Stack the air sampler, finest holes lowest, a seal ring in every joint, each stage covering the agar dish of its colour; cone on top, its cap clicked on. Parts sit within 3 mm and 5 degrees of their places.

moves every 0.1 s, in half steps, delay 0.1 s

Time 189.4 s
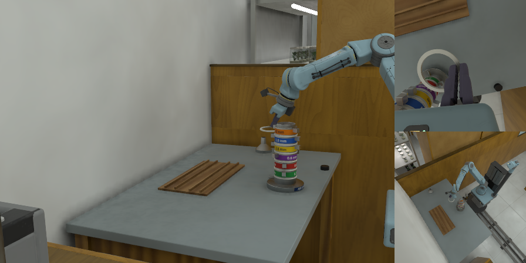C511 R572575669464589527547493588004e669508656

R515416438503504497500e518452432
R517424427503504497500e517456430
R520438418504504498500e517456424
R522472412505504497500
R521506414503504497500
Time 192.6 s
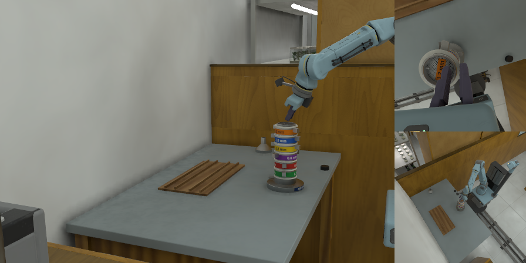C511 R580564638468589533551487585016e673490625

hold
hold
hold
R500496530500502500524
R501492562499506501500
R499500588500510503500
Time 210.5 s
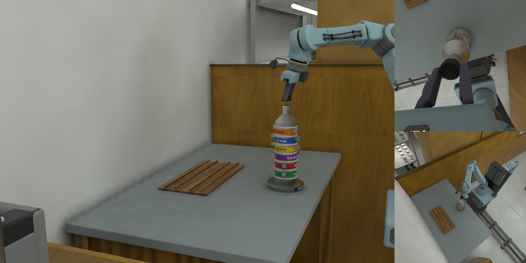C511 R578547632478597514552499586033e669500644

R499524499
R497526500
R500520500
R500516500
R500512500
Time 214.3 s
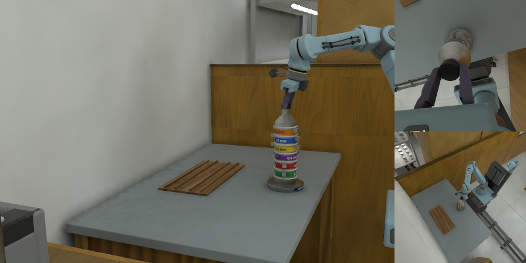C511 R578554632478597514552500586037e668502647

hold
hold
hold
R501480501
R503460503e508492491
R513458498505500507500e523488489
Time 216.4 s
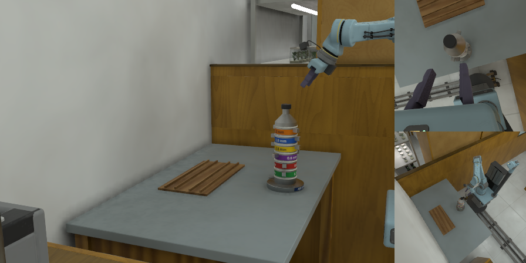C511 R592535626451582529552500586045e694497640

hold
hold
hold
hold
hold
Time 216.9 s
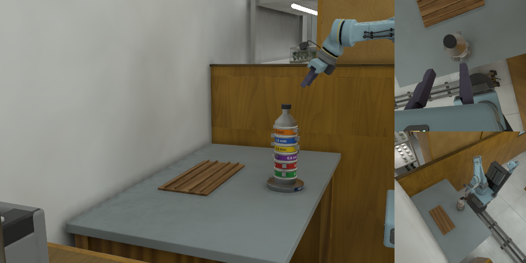C511 R592535626451582529552500586045e694497640

done
